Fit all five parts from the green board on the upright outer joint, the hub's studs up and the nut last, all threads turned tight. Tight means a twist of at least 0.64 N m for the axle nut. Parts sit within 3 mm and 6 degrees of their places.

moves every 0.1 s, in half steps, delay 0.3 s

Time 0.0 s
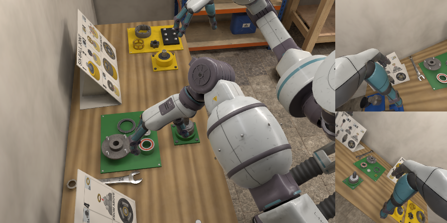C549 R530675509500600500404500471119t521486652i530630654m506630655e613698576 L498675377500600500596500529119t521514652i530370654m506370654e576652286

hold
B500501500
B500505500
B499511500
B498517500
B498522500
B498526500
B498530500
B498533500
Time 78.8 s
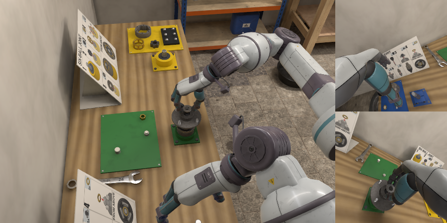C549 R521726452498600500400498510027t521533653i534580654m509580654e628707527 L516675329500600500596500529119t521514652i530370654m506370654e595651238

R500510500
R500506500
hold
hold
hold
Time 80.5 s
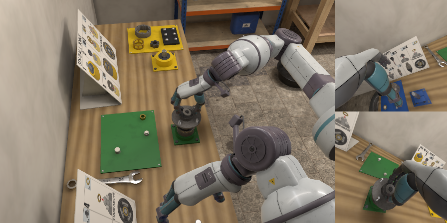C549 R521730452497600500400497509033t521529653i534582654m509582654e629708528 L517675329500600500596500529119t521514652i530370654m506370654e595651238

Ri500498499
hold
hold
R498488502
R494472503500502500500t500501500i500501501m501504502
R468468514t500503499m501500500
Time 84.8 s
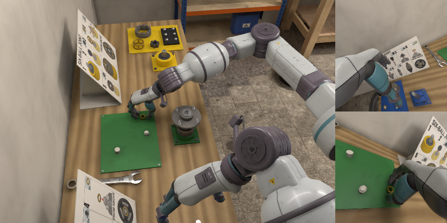C549 R475763474498600500403498525034t521530654i534584655m509585655e603697521 L517675329500600500596500529119t521514652i530370654m506370654e595651238

Rt500507499i500495500m500494500
Rt500508499i500495500m500494500
Rt500504499i500495500m500499499
Rt501508498i499498499m500497498
Rt502518495i498494497m499493496
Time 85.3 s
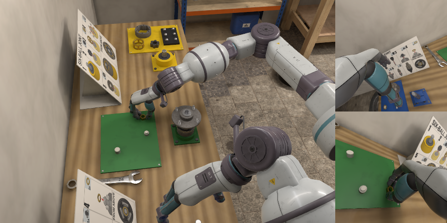C549 R475763473498600500403498525022t521535654i534577655m509577655e603697520 L517675329500600500596500529119t521514652i530370654m506370654e595651238

Rt503527491i498490496m499488495
Rt503529491i498488496m499487495
hold
Rt502526491m499486494
hold
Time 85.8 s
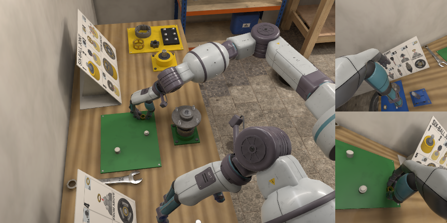C549 R475763473498600500403498525016t521538653i534574654m509575654e603697521 L517675329500600500596500529119t521514652i530370654m506370654e595651238

hold
R500494502
R500478500500498500500
R504452497500492500500
R509428496500488500500
R521410492500482502500
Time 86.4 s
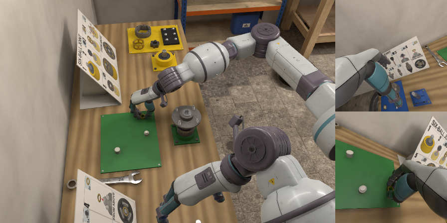C549 R475762474498600500403498525015t522539653i534573654m509575655e604697521 L516675329500600500596500529119t521514652i530370654m506370654e595651238

R536402485500476500500
R551406476500472500500
R562414470500470500500e537506512 Le500502500
R575428466500468498500
R590434459500466498500
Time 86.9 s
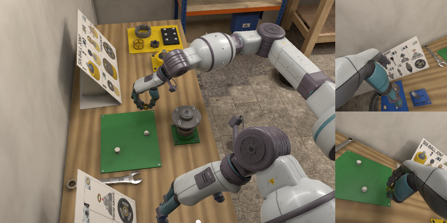C549 R480740471497600500400497509015t522539653i534573654m509575655e609698523 L516675329500600500596500529119t521514652i530370654m506370654e595651238

R594444458500468498500
R594460458500472498500
R588476459500476498500
R580488461499480496500
R563498468499486496500
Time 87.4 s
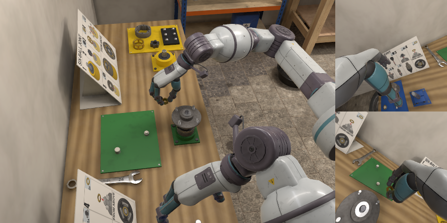C549 R502723461497600500402497481015t522539653i534573654m509575655e620702526 L517675329500600500596500529119t521514652i530370654m506370654e595652238

R547506477497490496500t501525492
R530512486
R517514493
R506510497
hold
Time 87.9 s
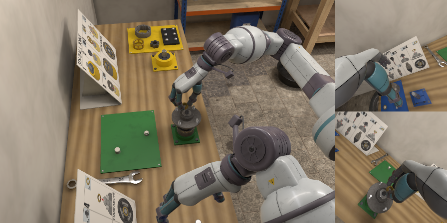C549 R520722452497600499406497467015t521539653i534573654m509575655e629708528 L516675329500600500596500529119t521514652i530370654m506370654e595652238

R500502500
R500502500
hold
hold
R500506500500500502500
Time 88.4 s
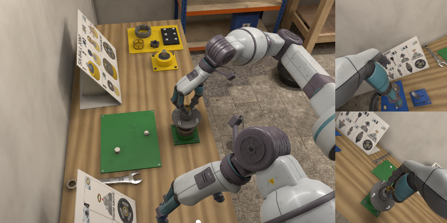C549 R521723452498600499406498467015t521539653i534573654m509575655e631709528 L516675329500600500596500529119t521514652i530370654m506370654e595652238

R502514502
R502518502e515498503
R500516502e511498502
R500512500
R500506500
R500504500t500525492
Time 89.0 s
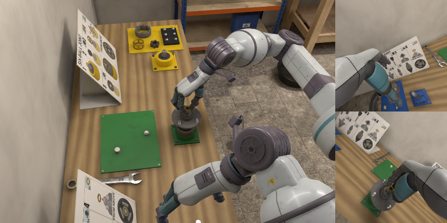C549 R521726452497600499406497467015t521539653i534573654m509575655e633709528 L516675329500600500596500529119t521514652i530370654m506370654e595652238

hold
R500506500
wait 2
R498506500500516500500
R500504500500532500500
R500504502500538500500
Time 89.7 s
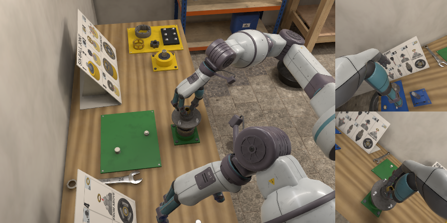C549 R521727452497600499406497467015t521539653i534573654m509575655e633710528 L517675329500600500596500529119t521514652i530370654m506370654e595652238

R498506502500540500500
R498504500500540500500
R498504502502540500500
R498504502502538500500
R498504502502538500500
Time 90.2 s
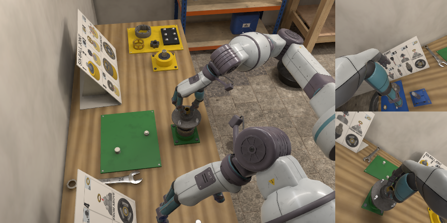C549 R521727452496600499400496496015t520539653i534573654m509575655e632709528 L517675329500600500596500529119t521514652i530370654m506370654e595652238

R498504502500540500500
R498504502500540498500
R498504502502540498500
R500504502502536500500t502519494i498492497m500489495
R500504502502524500500t500507498i499497499m500496498
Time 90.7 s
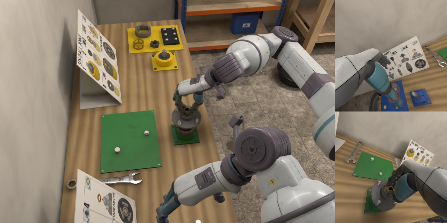C549 R521727452496600500404496528015t520539653i534573654m509575655e624705527 L517675329500600500596500529119t521514652i530370654m506370654e595652238

Rt500499500i500501500m499500500
Rm500501500
Ri500501500
Rt500499500i500501500m500501500
Rt500498500i500503500m500503500
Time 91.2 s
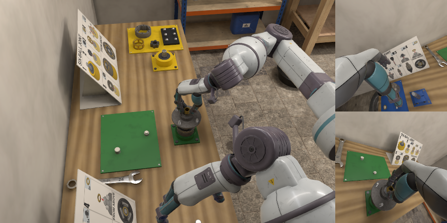C549 R521727452497600501414496551018t520537653i534574654m508576655e617701525 L516675329500600500596500529119t521514652i530370654m506370654e595652238

Rt500494500i499508500m500507500
Rt501492500i500512500m500509500
Rt501495500i499509500m500506500
Ri500504500
Rt501501500
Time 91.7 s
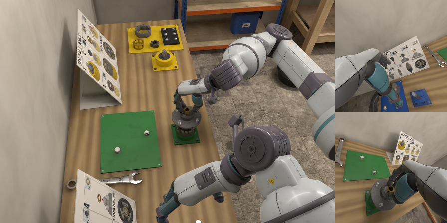C549 R521728452497600502414497551028t520533654i534580655m509581655e617701525 L516675329500600500596500529119t521514652i530370654m506370654e595652238

Ri500499500
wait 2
R489504498
R477508496
R462506495
R455504496
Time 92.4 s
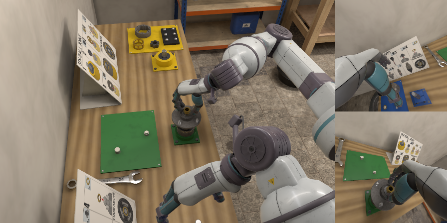C549 R521728452497600502414497551035t521530654i534586655m509586655e617701525 L516675329500600500596500529119t521514652i530370654m506370654e595652238

R457502510t501504499
R466502527t500506499
R487500537t497507498
R507500539
R526500530t494501499
